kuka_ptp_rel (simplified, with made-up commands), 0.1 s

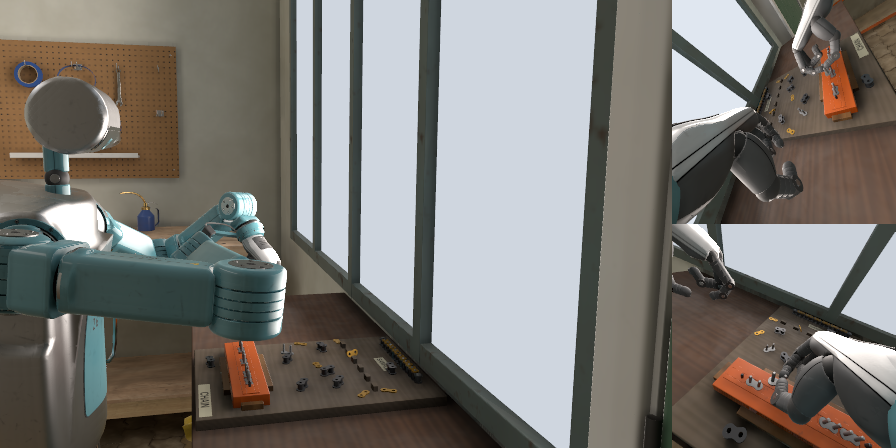R joints 95 22 -91 130 46 -82 118, 408 43 73, -8 41 -91, 100 2 -8, 0, tips 18 37 106, 19 52 107, 7 45 63. L joints 49 53 -19 119 81 -88 -10, 466 240 102, 0 0 -100, -57 82 0, 15, tips 17 -25 106, 17 -68 108, 6 -43 74. Torso joints 233. Base. Camera 310 -1067 445, 24 96 -13, 97 -24 1

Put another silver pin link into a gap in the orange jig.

R: PTP_REL {A1 -0.83, A2 -0.03, A3 -1.09, A4 -0.21, A5 -1.47, A6 0.53, A7 0.01}
R: SET_index({index_x -0.1, index_y 1.2, index_z 1.3})
L: PTP_REL {A1 -0.06, A2 -0.01, A3 -0.02, A4 -0.04, A5 -0.03, A6 0.05, A7 -0.05}
L: GRIP(15.5)
